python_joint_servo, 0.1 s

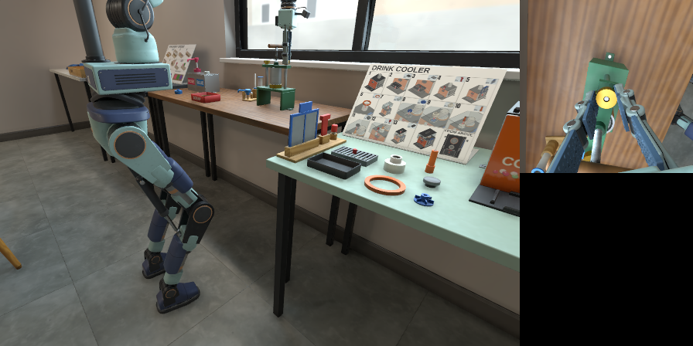R joints -17 49 -41 70 -148 -72 -149, 634 -58 999, 1 0 -100, -82 -58 -1, 27. Torso joints 362. Base. Camera -204 -1029 1036, 53 74 -42, 81 -58 0
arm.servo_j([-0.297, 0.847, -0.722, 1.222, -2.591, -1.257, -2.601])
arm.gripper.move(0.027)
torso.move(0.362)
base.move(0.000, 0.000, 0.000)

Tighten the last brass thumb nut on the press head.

arm.servo_j([-0.299, 0.850, -0.726, 1.217, -2.588, -1.260, -2.584])
arm.gripper.move(0.000)
